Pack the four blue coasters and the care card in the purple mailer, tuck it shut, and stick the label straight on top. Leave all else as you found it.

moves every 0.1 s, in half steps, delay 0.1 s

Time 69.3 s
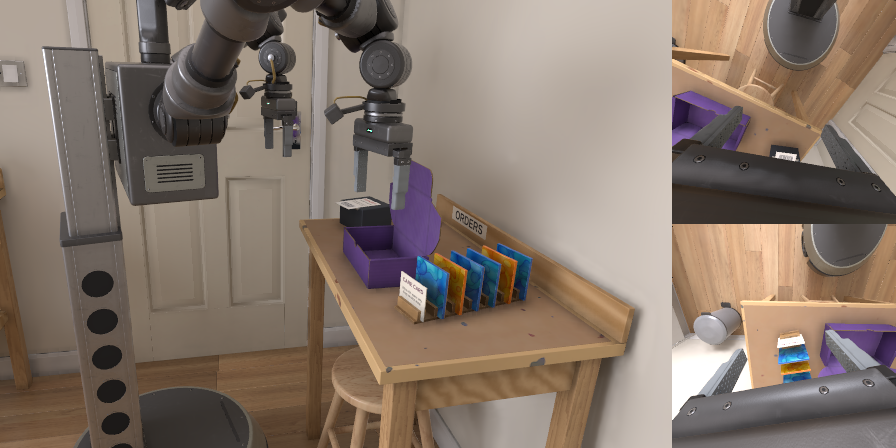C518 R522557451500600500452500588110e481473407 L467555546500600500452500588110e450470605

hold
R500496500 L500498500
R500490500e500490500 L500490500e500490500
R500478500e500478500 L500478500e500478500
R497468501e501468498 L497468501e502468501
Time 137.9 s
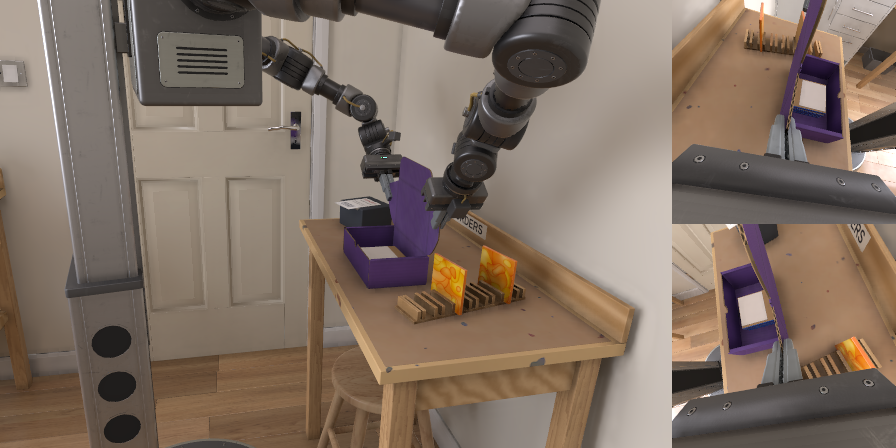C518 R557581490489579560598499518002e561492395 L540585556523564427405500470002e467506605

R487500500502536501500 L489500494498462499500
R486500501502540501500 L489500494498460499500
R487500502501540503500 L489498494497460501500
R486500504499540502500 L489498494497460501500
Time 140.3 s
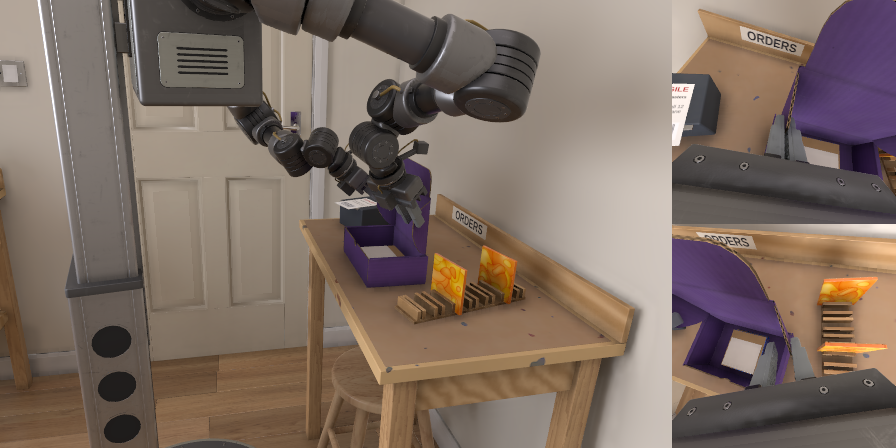C518 R546581495546579540566500425021e558505425 L534585546573564522529500404002e447542590

R484498514500462500500 L500500496501502498500
R484498512502462501506 L500500496503502495500
R482500508502462501500 L498504492503502490500
R478504502502460501506 L493506492504502484500e518504487
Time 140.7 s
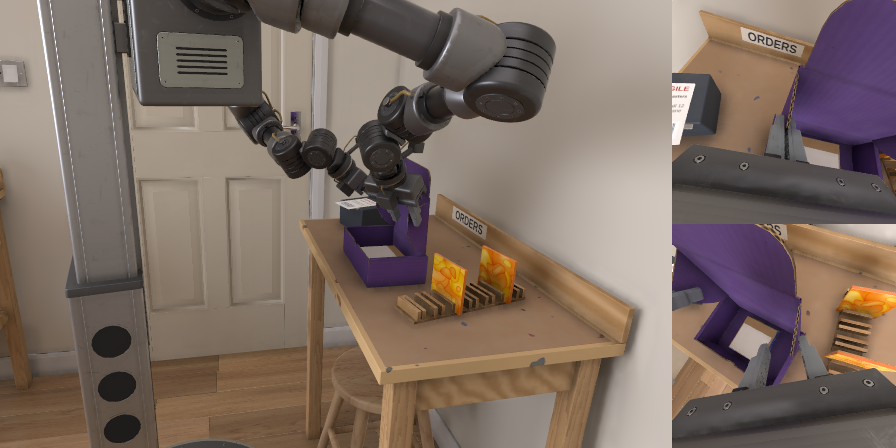C518 R543581498535579550583499444041e560504415 L534585546574563523529500404002e448542590

R472508497502460501500 L488508493506502476500
R470510493502462501507 L486510492509502471500e477534470
R467514489500462500500 L484512492511502467500e456544463
R465516488500460500506 L483516493510502464500e446546460
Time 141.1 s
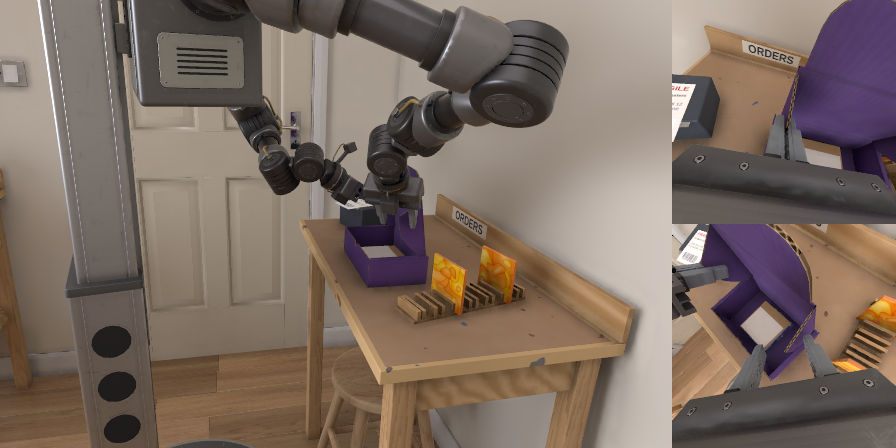C518 R537583498519579558595500469054e559504406 L532587546583549525529499404002e448546585

R468520488500460500500 L483518493511502463500e445544459
R472522485502462501500 L483518493511502463500e448540457
R480520487502464501500 L488518493511502467500e456536454
R484520487500462500500 L489518494510502469500e463532451
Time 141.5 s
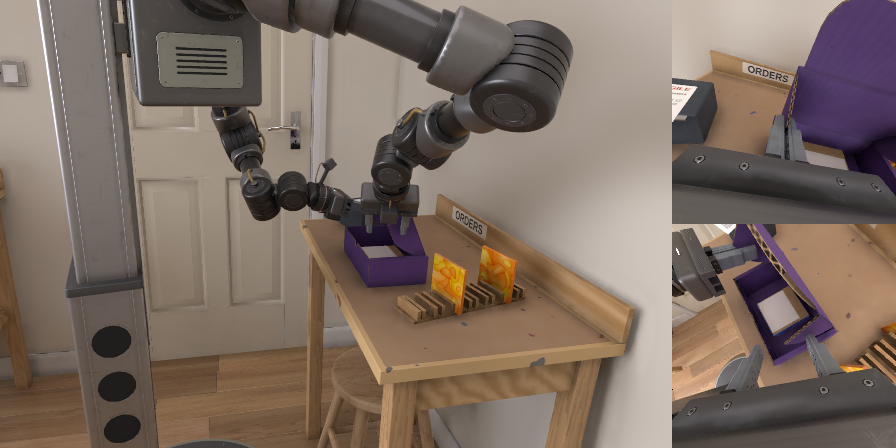C518 R531586495502579561600500497060e558505401 L528590545593523527529498404002e437555576

R490520490500466500500 L489518494509500471500e469530447
R491520491500472500500 L491518495509500475500e474526447
R494512494500482500500 L494512494505502487500
hold
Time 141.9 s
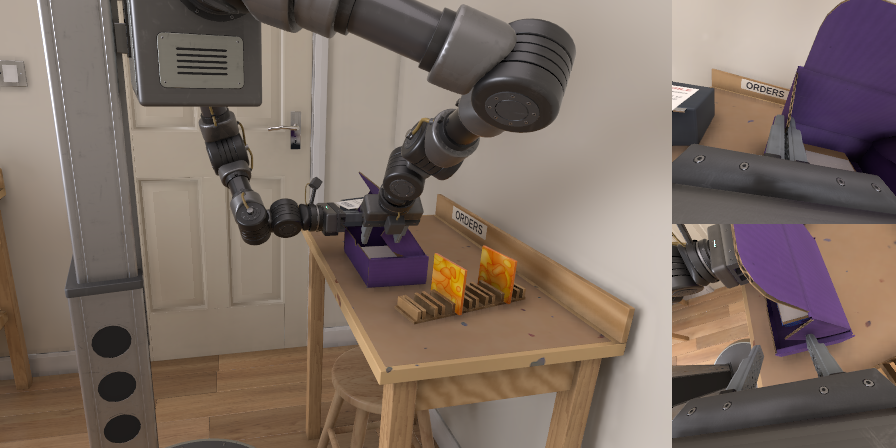C518 R528591492487579560598500521060e559505400 L526594544596500528528497404002e430561565

L500504496502500501500
hold
hold
R503490490
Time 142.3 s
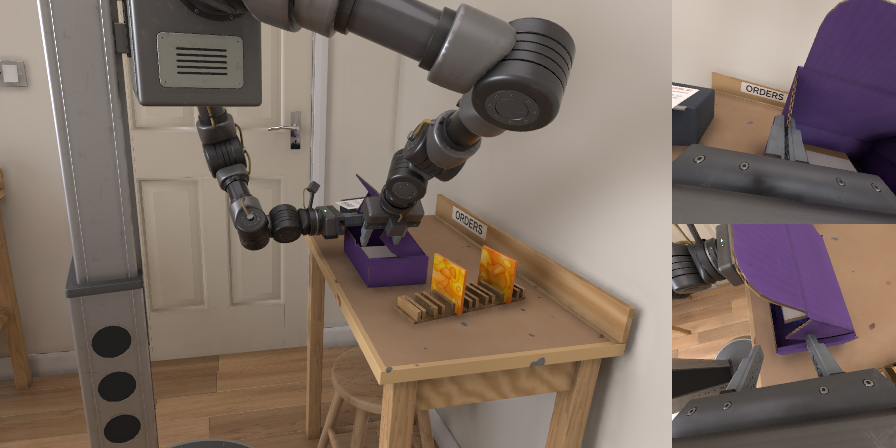C518 R528591492485579560597500524060e559504400 L526594544596497528528497404002e430562563

R506476480
R518450480498500499500
R528428485e516430486
R538410497496502500500e519416494
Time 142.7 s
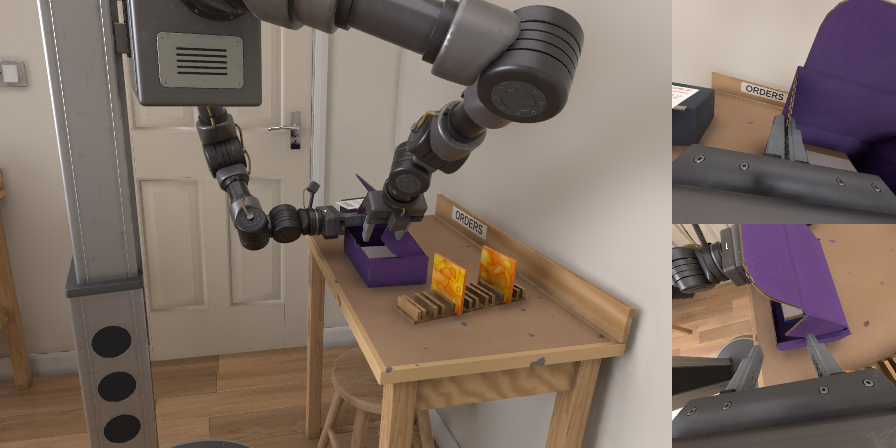C518 R529586489486579559597499524060e559500396 L526594544596497528528497404002e430562563

R541406513494502499500e517416511
R533414536494500499500
R521434559494500499500
R503464583
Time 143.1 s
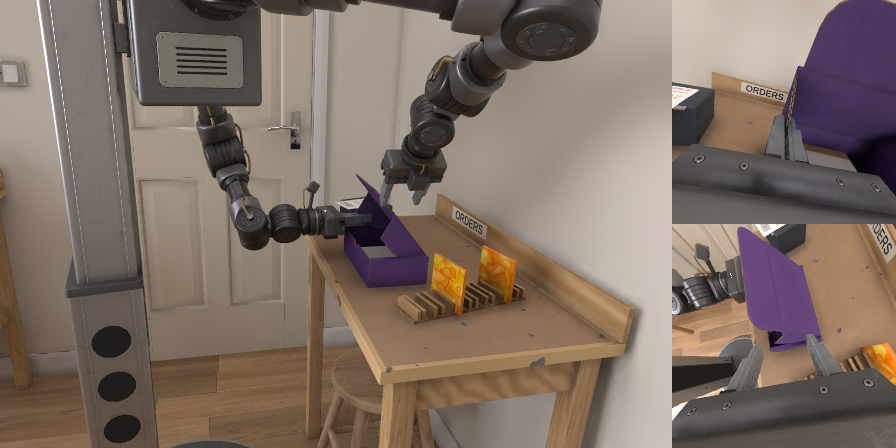C518 R537567491487581557597499524060e563483398 L526594544596497528528497404002e430562563

R486494599
R479514595
R478520579e493518585
R478528550e492522557
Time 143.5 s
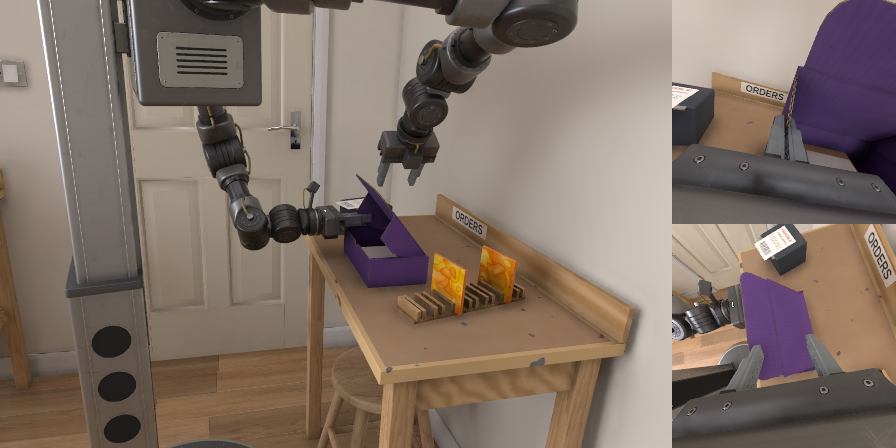C518 R535564511487582555597500524060e564481418 L526594544596497528528497404002e430562563

R478536525e494526533
R479540505
R477544497
R481550497
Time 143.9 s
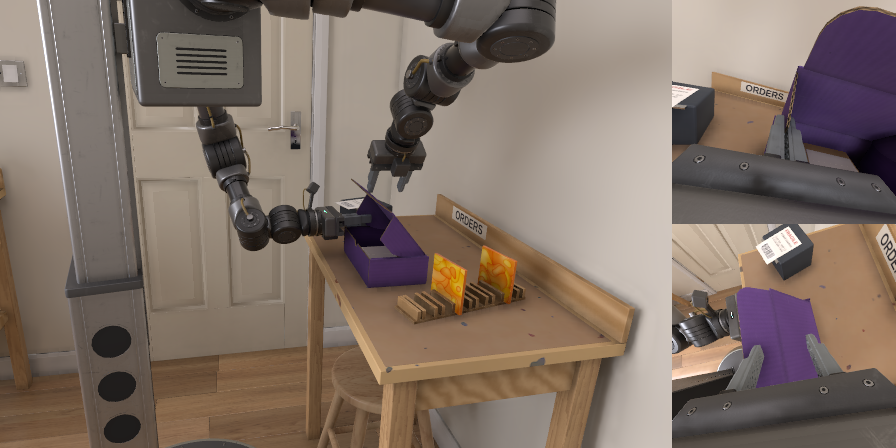C518 R531570518487582555597500524060e563486427 L526595544596497528528497404002e430562563

R489552499500500500497 L501498498
R500544500499500506500
R507536499497500510494
R512524499499502502500
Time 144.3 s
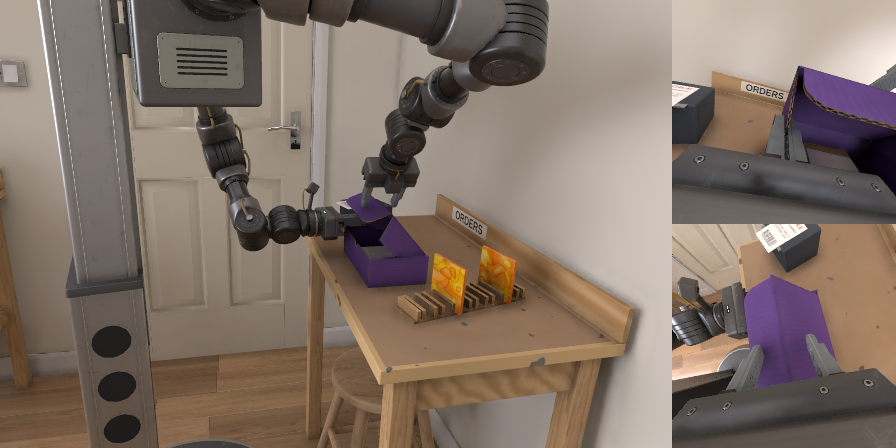C518 R528579518484582555597502524057e561493428 L526595544596498528528498404002e430562563

R511518501501502494496
R507512499502500488500
R507508499503500486496
R507508499504500484500
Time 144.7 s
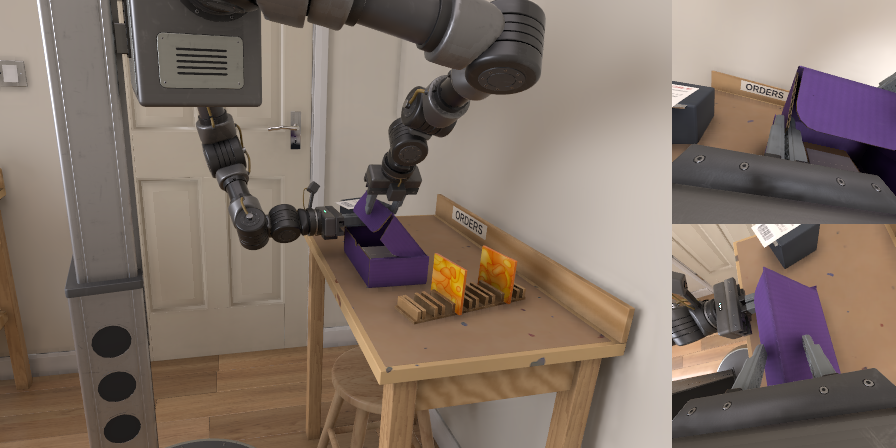C518 R530582518486582555597501523051e561496428 L526595544596498528528498404002e430562564

R507506499504500484496
R507506499504500484500
R507506499503502486497
R507506499503502486500
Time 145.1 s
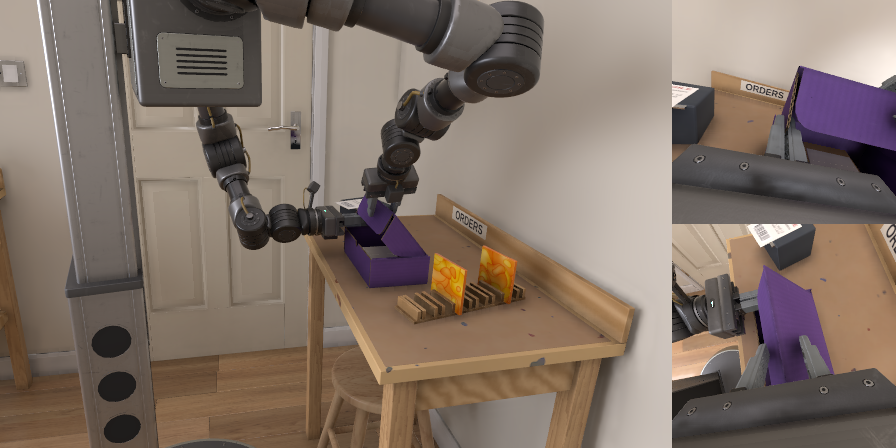C518 R531583518494581558597491524043e561497428 L526595544596499528528498404002e430562564

R505506498502500488500 L501498498501500498513
R505504498
hold
hold
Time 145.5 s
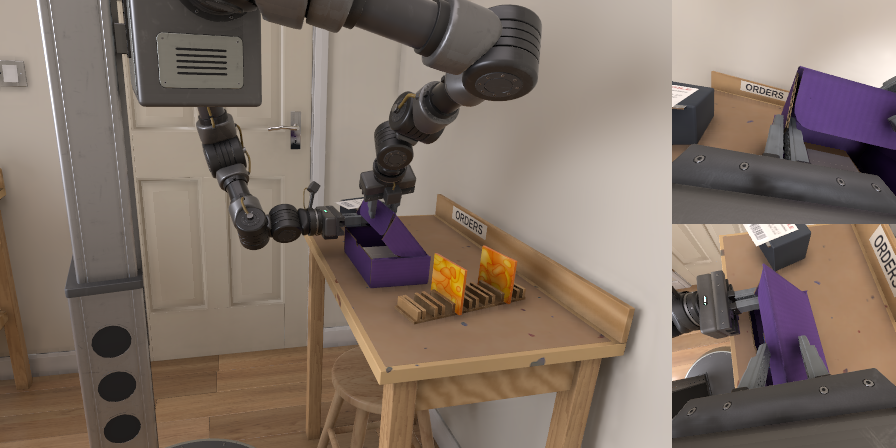C518 R531583518500581559596483523041e560498428 L526594544596498528528498404012e430562564

L497502501
L486502497e480502499
L472502492e460506495
R499508497502500492500 L447502485e434510488
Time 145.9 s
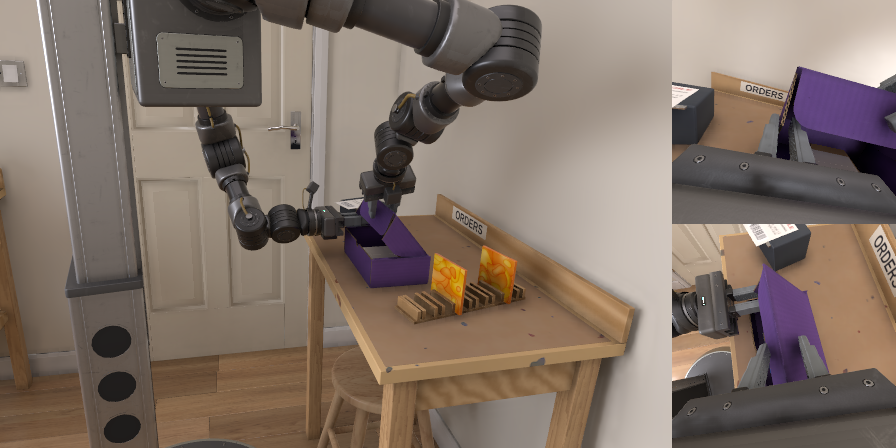C518 R531583518500581559596483523041e560498428 L525594544596498528528498404015e428562563

R496512495504500484497 L427500484498500499503e412508483
R488520493505500473508 L420498496485498494500e403504482
R482528495508500464507 L426494515470494489505e406498484
R479532493510500460500e477558508 L443492535459492483500e421494487
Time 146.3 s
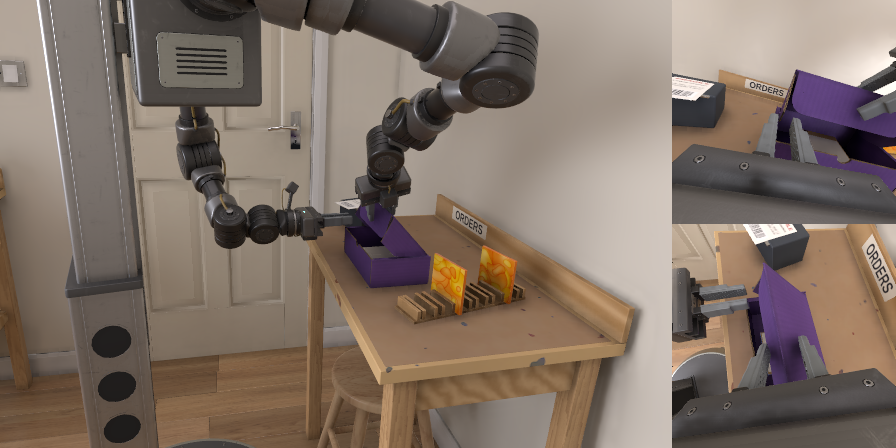C518 R530585518509578561593472523040e559501429 L511594541596498528528493404018e411564560

R480532494510500460507e475558514 L459490546456492481503e435492490
R483530493508500464500e471558521 L472492549455492483500e454492498
R487528495507502465500e465562524 L477494547457492484500
R489526494506502472500e463554530 L483496550457492484500
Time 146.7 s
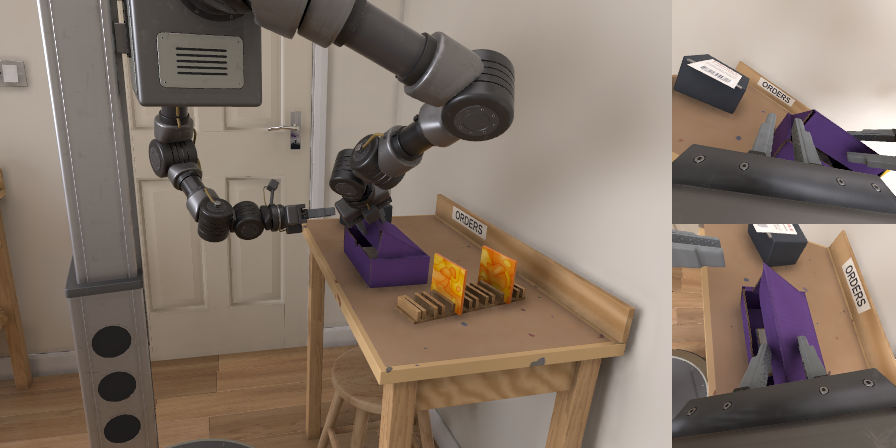C518 R526592517530568567581445520038e554513432 L501592550594497535531460414024e397562559

R494520494505500478500 L490498553453490482500
R496510495500500496500 L496502554453490482500
R497502496495500518500 L498504555453490482500
R497496496492500532510 L500504555453490482500
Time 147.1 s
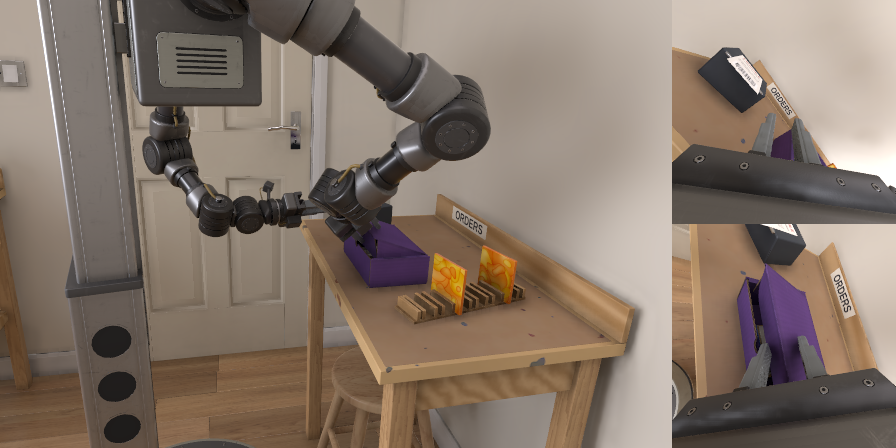C518 R524595517540561568573433517038e548521437 L499592561591498542529430435024e394561560

R497496496491500538503 L503504554451490481500
R494498494490500540511 L502506556451490481500
R492502494490500540500 L501508557450490483500
R488506493490500536522 L506510553452492484500
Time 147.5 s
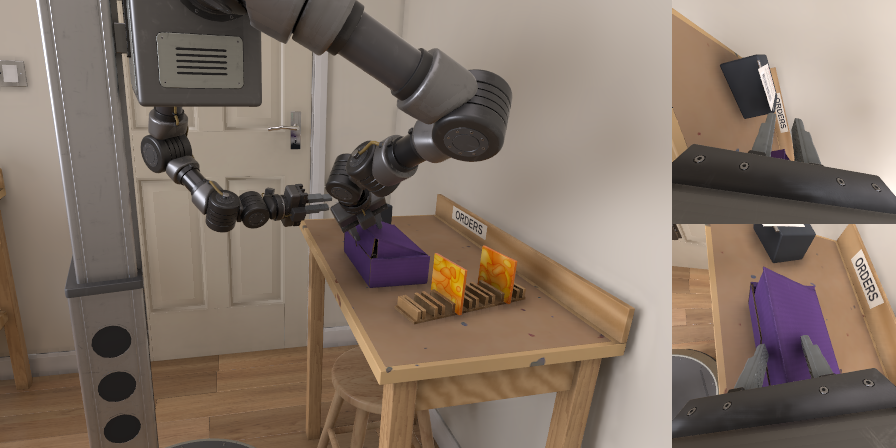C518 R523594516522573565587455520042e552518426 L499593573587502549521408466024e392560562

R485506494491500529500 L511516542455492483500
R488502496494500520500 L515520526465492486500
R493500496497498510500 L515518515475494491500
L510512507487498495500
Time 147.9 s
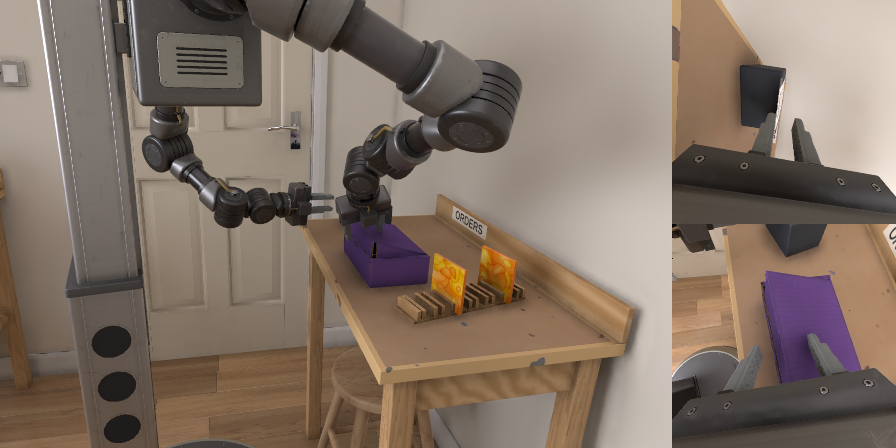C518 R521595515506580560595476522064e554515425 L501596582585507552510401498024e393560564

R498502499 L504506502494500499500
hold
hold
hold
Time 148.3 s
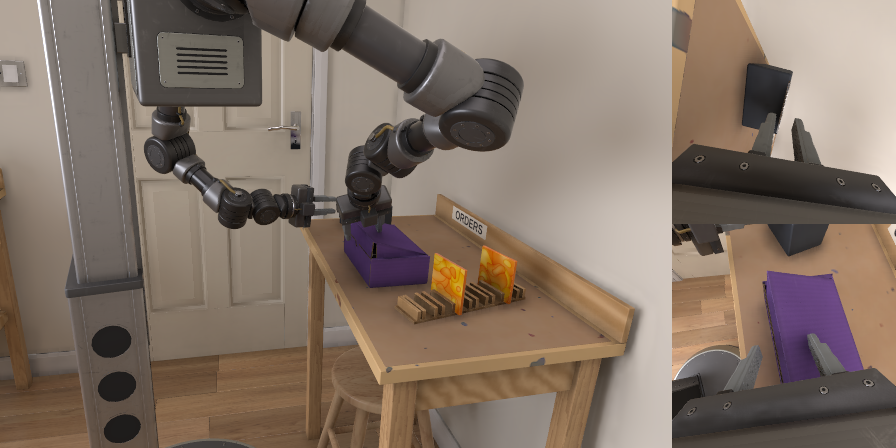C518 R520595515505580560595477523064e554515425 L503598583584509553508400505024e394560563

R496508500496500512500 L507500504
R492514498494500524500 L515502510
R494518499493500526500 L524502515501500498500
R496522498494500524500 L530502516501500498497
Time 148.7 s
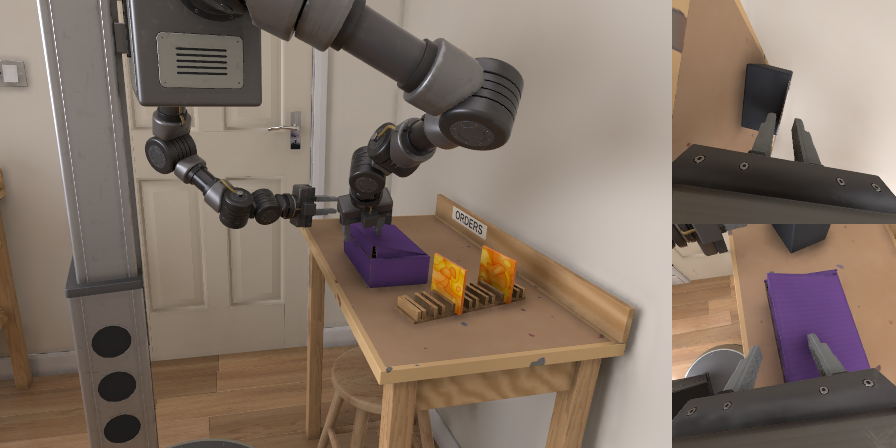C518 R520596515498581558596485523064e554515425 L504598584584509553508400505024e396560564

R498520499495500518500 L526502514e526500511
R498516499496500512503 L519502510
R498510499 L510500507
L504500502500502500500
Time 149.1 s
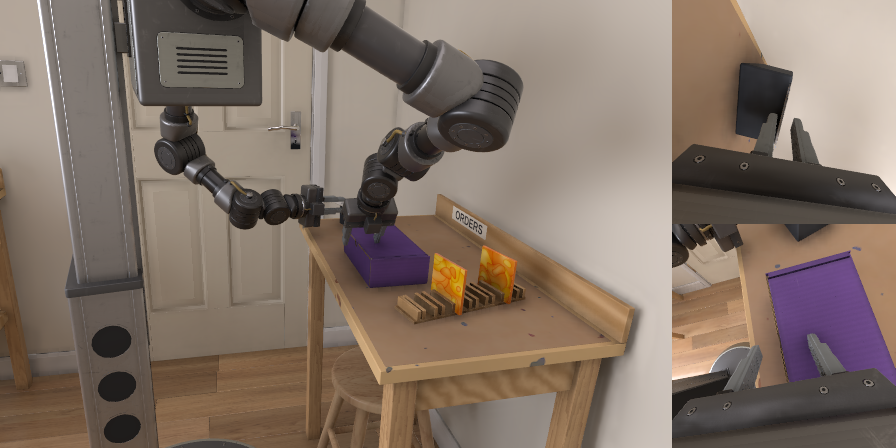C518 R519600515487582556597499524064e554515425 L509599587584508553507400504021e401561565

hold
L500500500500500500479
hold
hold
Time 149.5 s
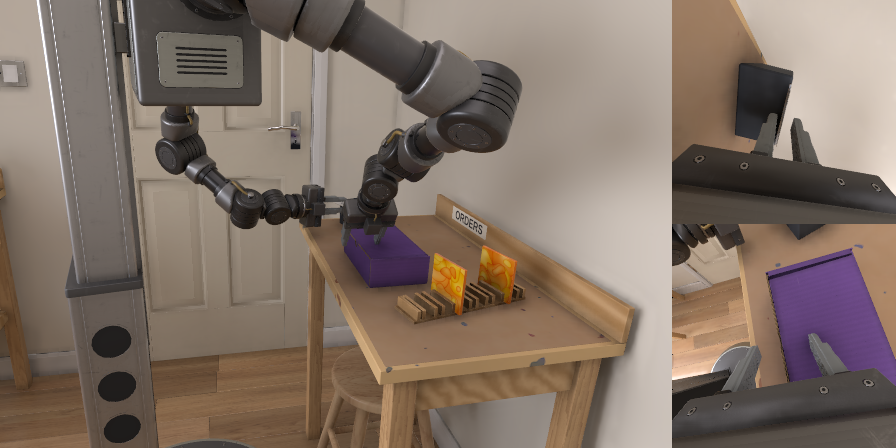C518 R519600515487582555597499523067e554516425 L510599587585508552507400504019e401560566

R500504500
R500502500 L498498499
R500490500 L496488498
R505478498500500500484 L495474497
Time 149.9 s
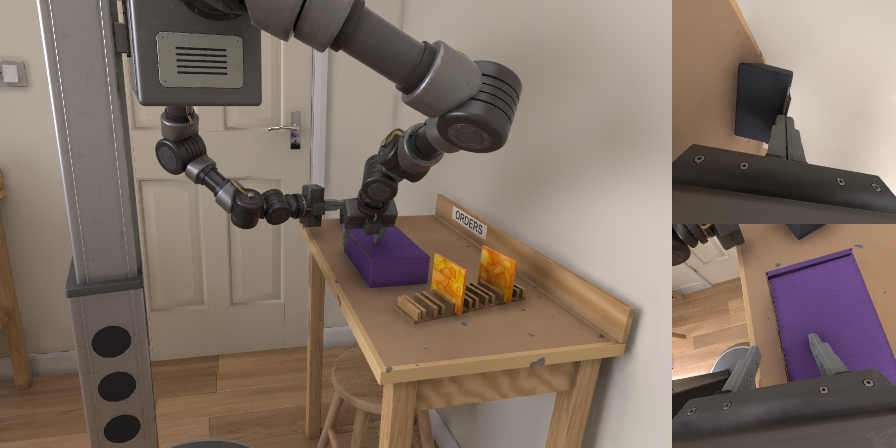C518 R519600515487582556597499523067e554516425 L510598587585508552507400504000e401560566

R525462495e518464492 L492452494
R546458486500500500463 L492438485
R572460479500498500500 L500442462499504502500
R585468477502498501471 L511458436500508504500
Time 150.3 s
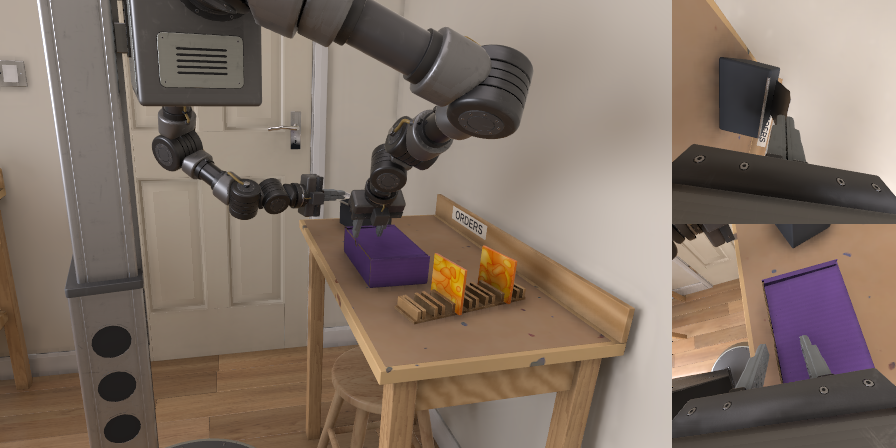C518 R524594513487582555597499523037e557509423 L509589586585509552507400504000e397559568

R589474477500498500500 L524476413499512506500
R577478480500498500487 L528494400496514507500
R555482486 L529500395496514507500
R534488491500500500500 L529502393497514505500
